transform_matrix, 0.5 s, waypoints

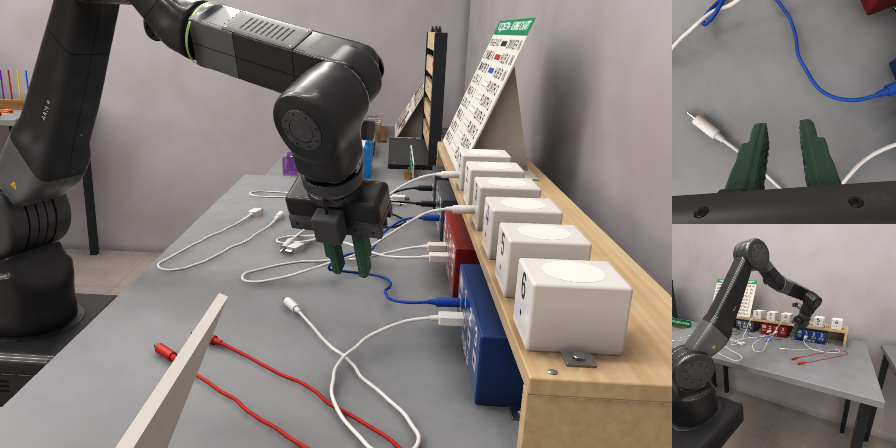R 596 -174 84, 13 44 -89, 96 -28 1, 24. Base. Camera 642 -938 362, -8 96 -28, 100 9 1
matrix: 0.246 0.960 0.132 0.596 0.855 -0.279 0.438 -0.174 0.457 0.006 -0.889 0.084; gripper: 0.024
base: 0.000 0.000 0.000

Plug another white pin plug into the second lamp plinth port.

matrix: -0.359 0.915 -0.183 0.540 0.814 0.403 0.418 -0.156 0.457 0.001 -0.890 0.082
